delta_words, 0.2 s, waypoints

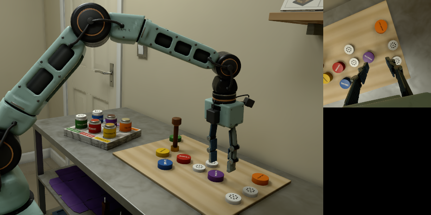R 195 357 788, 8 99 6, 57 0 -82, 61. Base. Camera 450, 1 25 97, 100 -5 0

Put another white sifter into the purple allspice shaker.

R right 47 down 10 near 25 cw 2 B501501500
